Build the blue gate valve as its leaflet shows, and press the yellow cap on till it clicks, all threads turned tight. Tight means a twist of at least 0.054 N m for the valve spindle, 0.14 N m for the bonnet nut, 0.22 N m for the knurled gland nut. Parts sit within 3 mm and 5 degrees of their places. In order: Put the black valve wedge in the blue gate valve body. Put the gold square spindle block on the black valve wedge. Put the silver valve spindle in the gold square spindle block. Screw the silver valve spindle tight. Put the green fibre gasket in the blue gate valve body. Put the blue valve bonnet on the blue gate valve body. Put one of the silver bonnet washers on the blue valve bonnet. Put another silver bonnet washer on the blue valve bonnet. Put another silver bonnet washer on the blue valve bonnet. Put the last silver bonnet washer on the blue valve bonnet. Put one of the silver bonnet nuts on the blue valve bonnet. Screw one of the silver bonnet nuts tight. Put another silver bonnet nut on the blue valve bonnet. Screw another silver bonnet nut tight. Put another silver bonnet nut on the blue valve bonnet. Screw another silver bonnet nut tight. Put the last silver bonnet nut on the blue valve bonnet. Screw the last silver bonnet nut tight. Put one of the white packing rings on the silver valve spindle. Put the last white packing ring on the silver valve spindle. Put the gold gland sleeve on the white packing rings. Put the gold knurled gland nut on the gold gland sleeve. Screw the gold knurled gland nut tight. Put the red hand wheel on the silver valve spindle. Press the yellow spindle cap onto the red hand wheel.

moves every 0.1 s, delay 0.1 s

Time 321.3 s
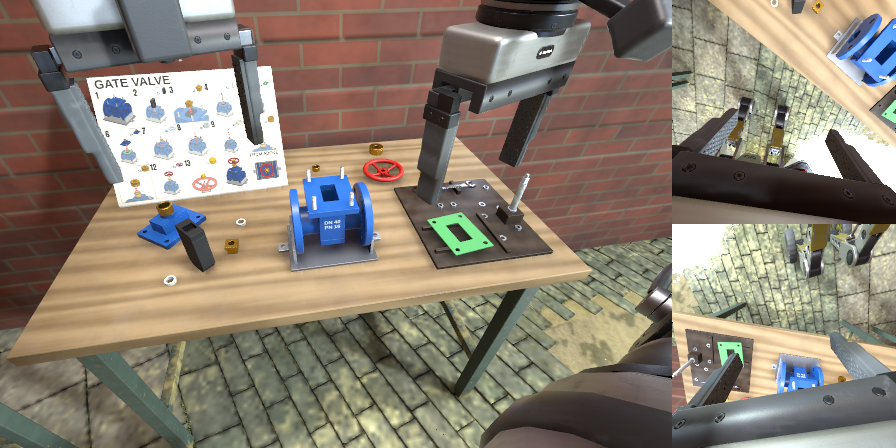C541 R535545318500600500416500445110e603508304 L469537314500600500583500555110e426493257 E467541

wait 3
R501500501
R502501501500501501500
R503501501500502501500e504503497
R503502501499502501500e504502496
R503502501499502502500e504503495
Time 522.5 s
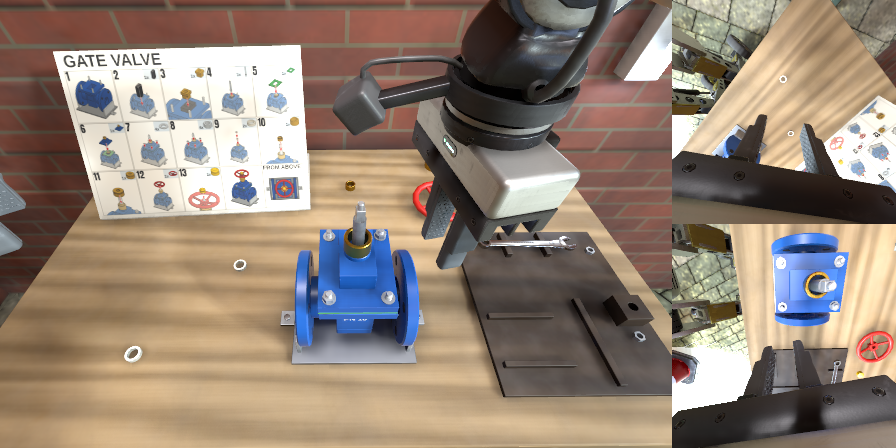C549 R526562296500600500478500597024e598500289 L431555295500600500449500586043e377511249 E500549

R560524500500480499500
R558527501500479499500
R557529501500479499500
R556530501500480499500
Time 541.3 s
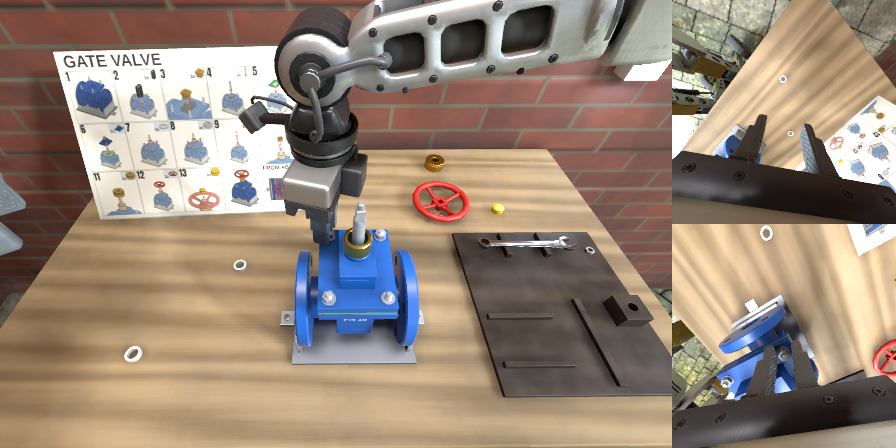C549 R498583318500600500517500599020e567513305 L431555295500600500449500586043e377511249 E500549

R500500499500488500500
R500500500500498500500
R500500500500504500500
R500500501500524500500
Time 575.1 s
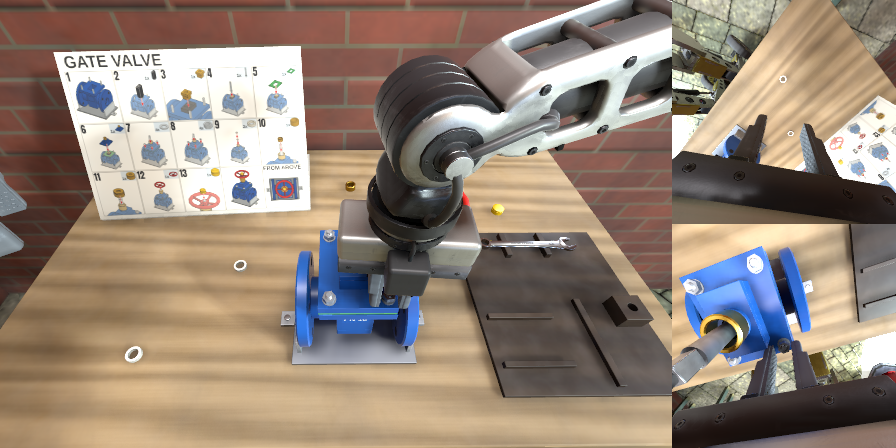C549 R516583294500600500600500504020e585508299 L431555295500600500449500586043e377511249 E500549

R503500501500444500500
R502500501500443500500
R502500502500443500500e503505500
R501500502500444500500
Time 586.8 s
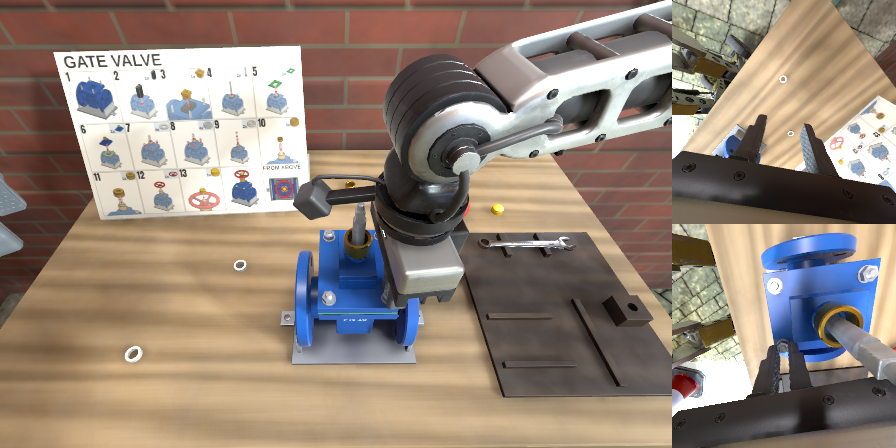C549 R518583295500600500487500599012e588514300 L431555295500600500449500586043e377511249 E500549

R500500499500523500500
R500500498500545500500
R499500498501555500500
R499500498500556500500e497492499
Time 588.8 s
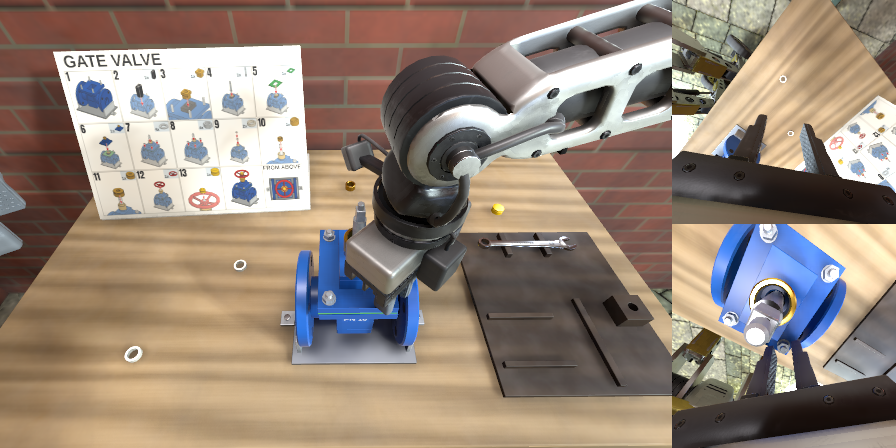C549 R517583294500600500564500577020e587511299 L431555295500600500449500586043e377511249 E500549

R501500503500443500500
R500500502500447500487e501504501
R500500501500467500500
R500500500500488500500
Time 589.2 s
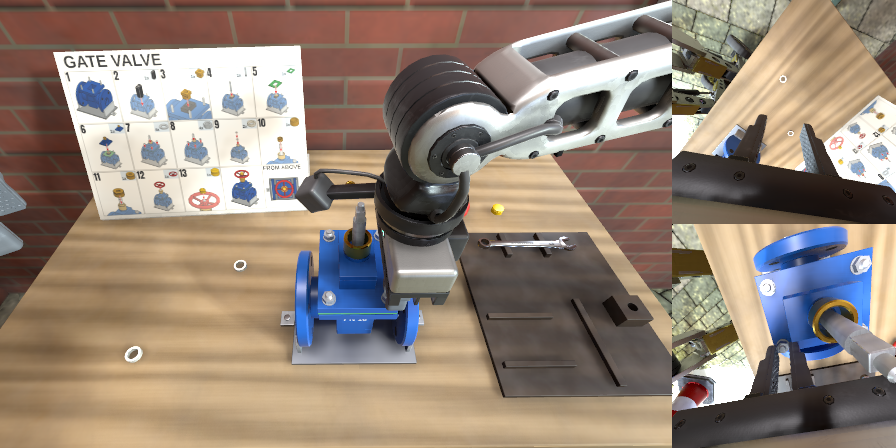C549 R518583295500600500498500600014e588514300 L431555295500600500449500586043e377511249 E500549

hold
R500500500500504500500
R500500499500524500500
R500500498500544500500
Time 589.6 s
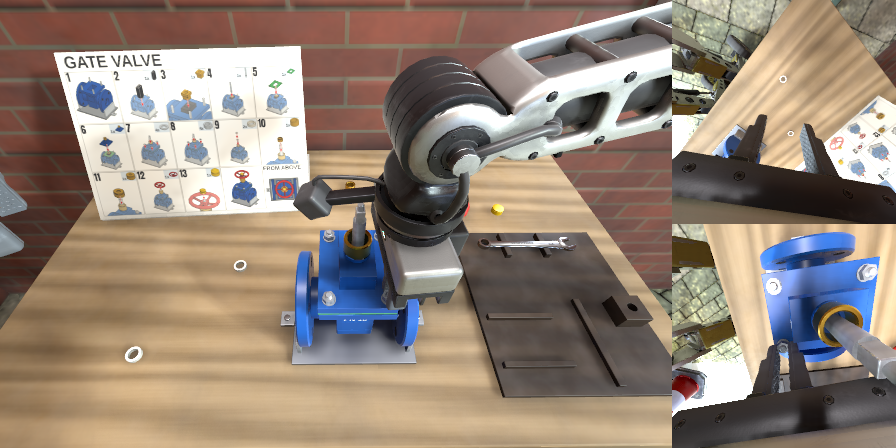C549 R518584295500600500489500599012e588514300 L431555295500600500449500586043e377511249 E500549

R499500498500554500500e498492499
R499500498500556500500
R498500498500557500500
R498500499500557500500
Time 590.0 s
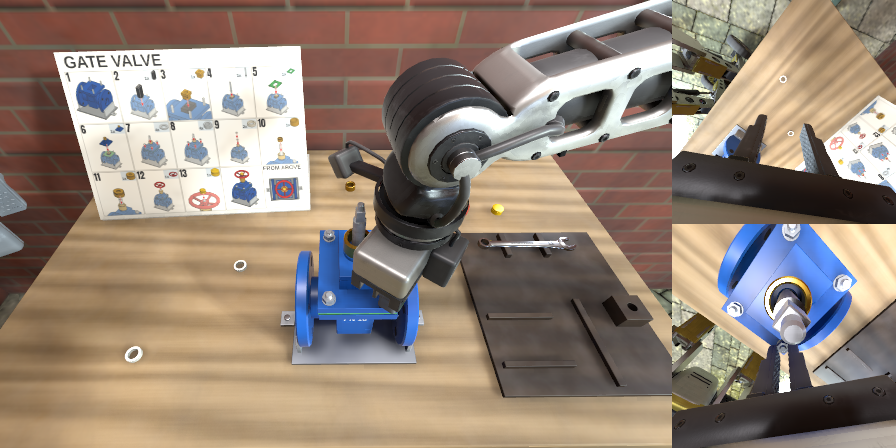C549 R518583294500600500558500581012e588512299 L431555295500600500449500586043e377511249 E500549

R497500499500556500500e495493500
R497500499500556500500
R497500500500557500500
R497500500500553500500e495492499
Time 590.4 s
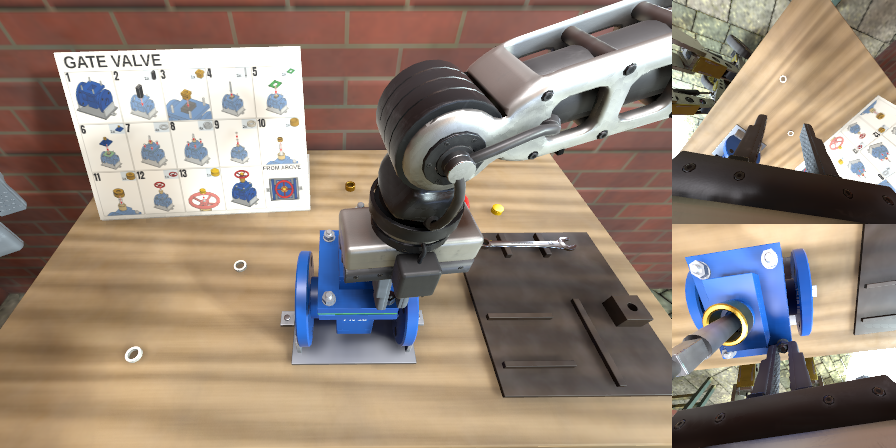C549 R517584294500600500599500511012e586509299 L431555295500600500449500586043e376511249 E500549

R498500500500533500500
R499500500500512500500
hold
hold
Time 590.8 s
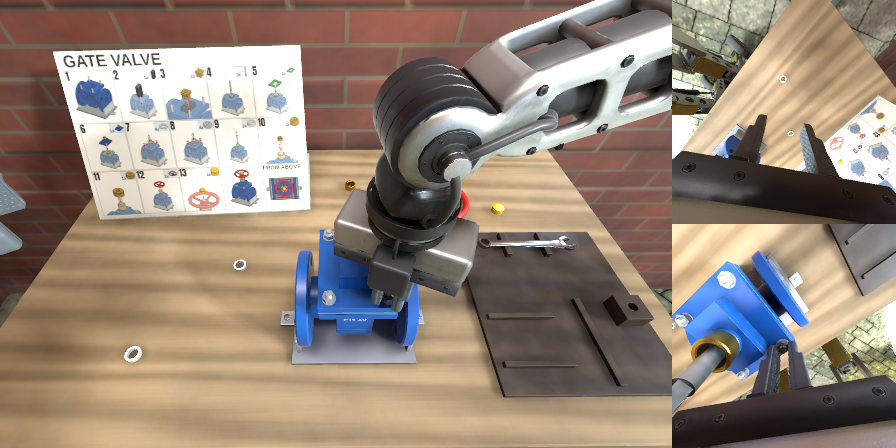C549 R516583294500600500592500461012e585507299 L431555295500600500449500586043e376511249 E500549

R500500500500476500510
R502500500500453500508
R503500500500444500500
R503501500500444500500e504505500
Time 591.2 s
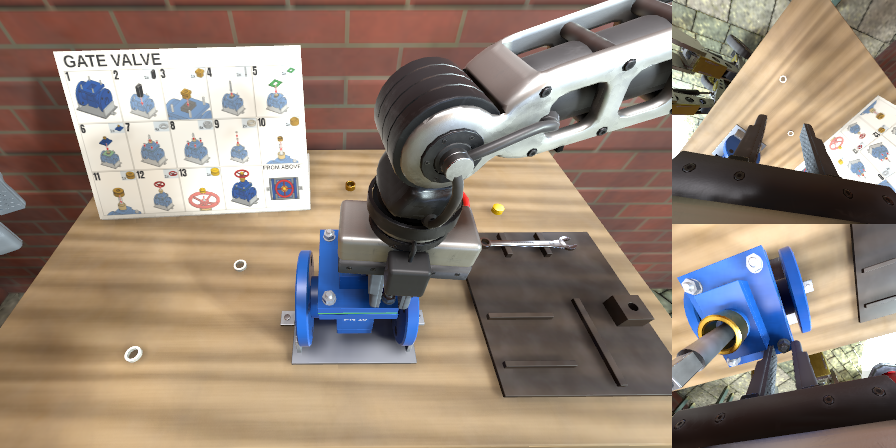C549 R517583294500600500600500504020e586509299 L431555295500600500449500586043e377511249 E500549

R502500501500444500500
R502500501500443500500
R502500502500443500500
R502500502500444500500e503504500
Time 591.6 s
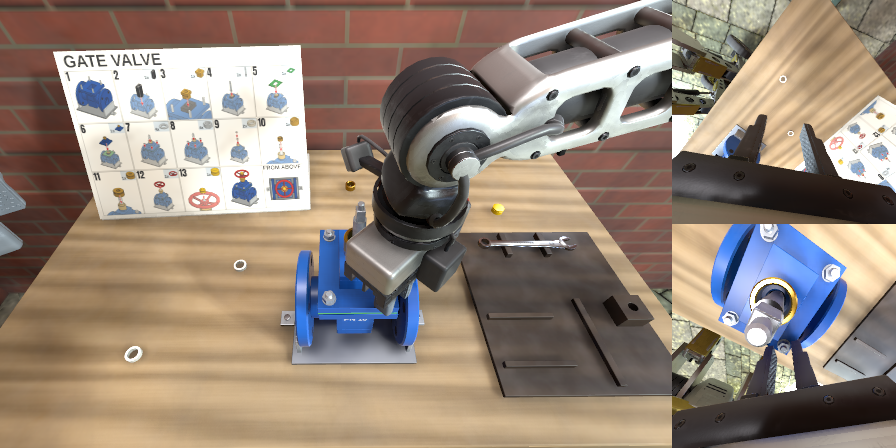C549 R517583294500600500563500577020e587511299 L431555295500600500449500586043e377511249 E500549

R501500503500444500500
R500500503500447500487
R500500502500467500500
R500500500500488500500
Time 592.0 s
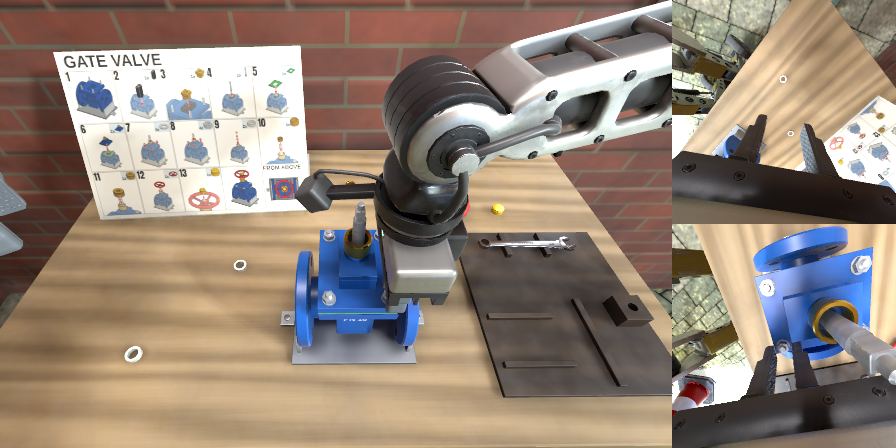C549 R518583295500600500491500600012e588514300 L431555295500600500449500586043e377511249 E500549

hold
R500500500500504500500
R500500499500523500500
R500500498500544500500e499493499
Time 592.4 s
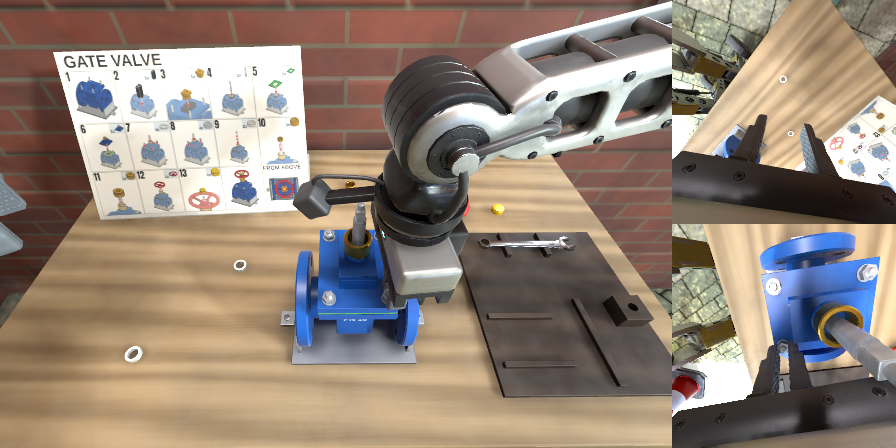C549 R518583295500600500493500600012e588514300 L431555295500600500449500586043e377511249 E500549

R500500498500554500500
R499500498500556500500
R499500498500557500500
R498500498500557500500e496492499
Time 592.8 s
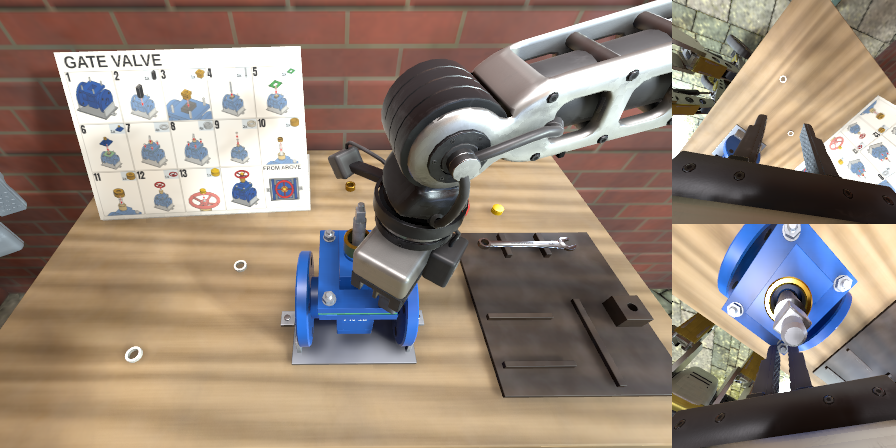C549 R518584294500600500558500582012e588512299 L431555295500600500449500586043e377511249 E500549

R498500499500556500500
R497500499500556500500
R497500500500557500500
R497500500500553500500
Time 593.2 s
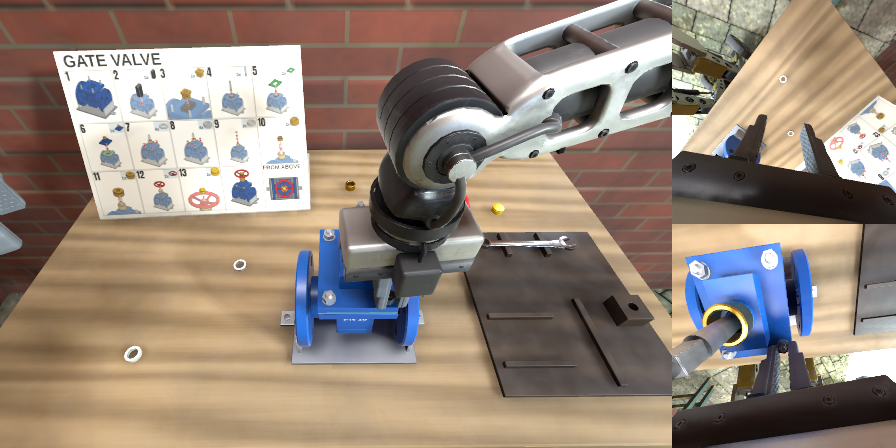C549 R517583294500600500599500512012e586509299 L431555295500600500449500586043e377511249 E500549

R498500500500533500500e496494500
R499500500500508500510
R500500500500479500508
R501500499500456500500
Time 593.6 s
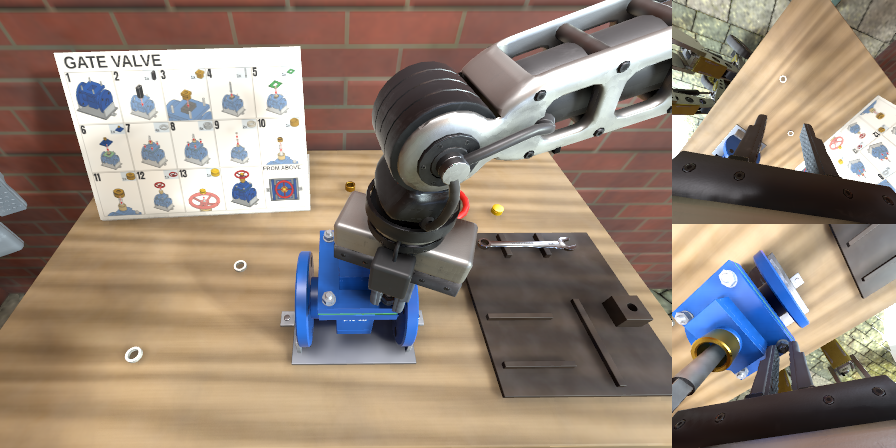C549 R516584294500600500595500467021e585508299 L431555295500600500449500586043e377511249 E500549

R503500500500445500500
R504500500500444500500e505505499
R503500501500444500500e504504499
R502500501500443500500
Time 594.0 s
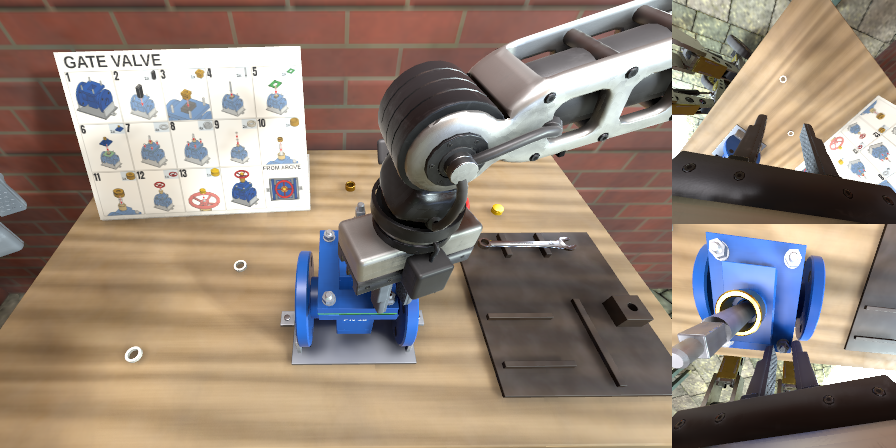C549 R517584294500600500594500535020e586510299 L431555295500600500449500586043e376511249 E500549

R501500502500443500500
R501500503500444500500
R501500503500444500500e502504500
R501500502500447500487
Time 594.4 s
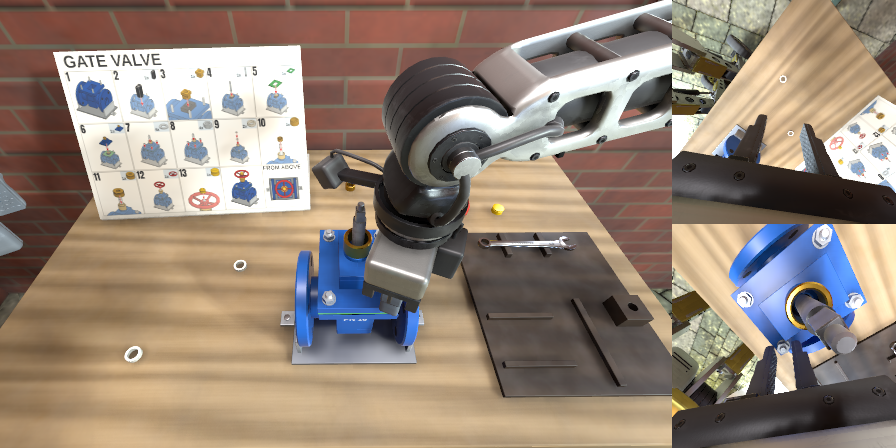C549 R518583295500600500537500593020e588513300 L431555295500600500449500586043e377511249 E500549

R500500501500467500500
R500500501500488500500
hold
R500501500500504500500
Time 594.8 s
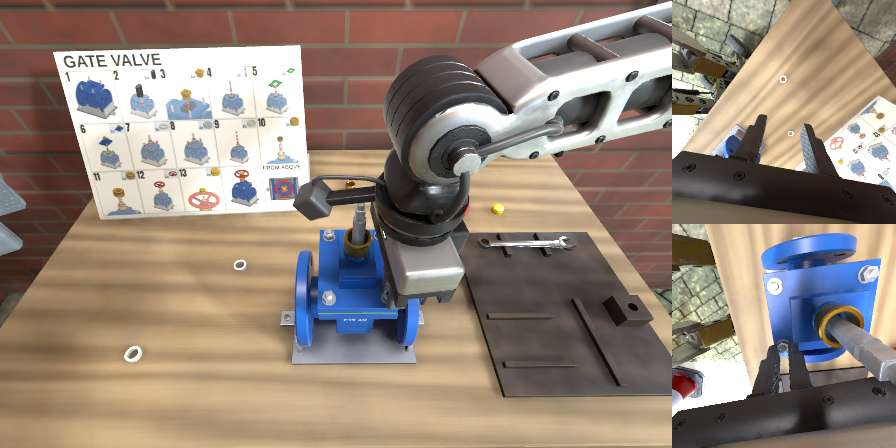C549 R518583295500600500487500599012e588514300 L431555295500600500449500586043e377511249 E500549

R500500499500523500500
R500500498500544500500
R499500498500555500500e497492499
R499500498500556500500
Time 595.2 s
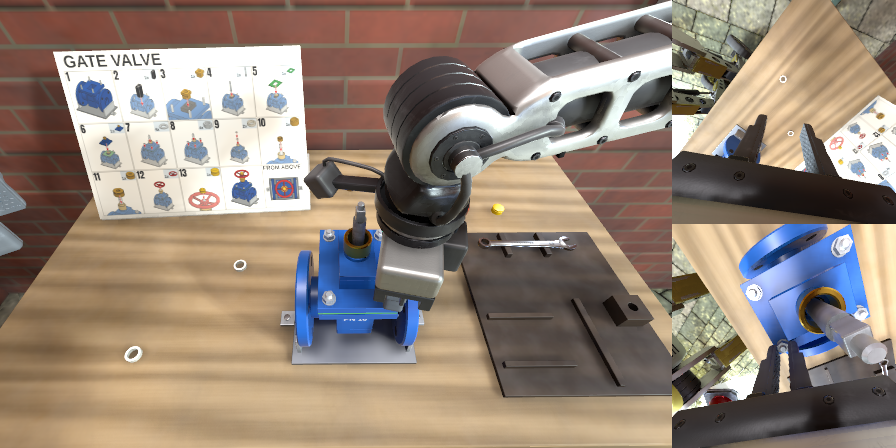C549 R518583295500600500520500598012e588514300 L431555295500600500449500586043e377511249 E500549

R498500498500556500500
R498500499500557500500
R497500499500557500500e495492500
R497500499500556500500
